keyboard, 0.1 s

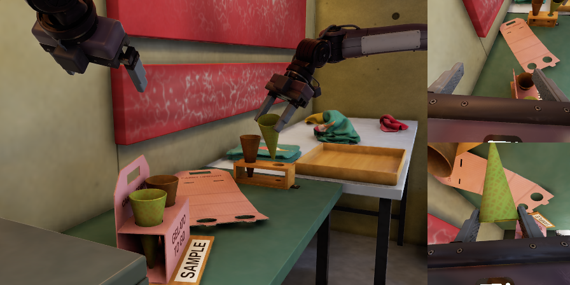R 136 147 996, -55 81 -19, 61 23 -76, 58. L -169 14 632, 7 54 84, 95 23 -22, 110. Base. Camera 334, 0 19 98, 100 1 0

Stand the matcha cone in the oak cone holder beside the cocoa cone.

R> d5 r1 w9 k2 e2 j2 x1
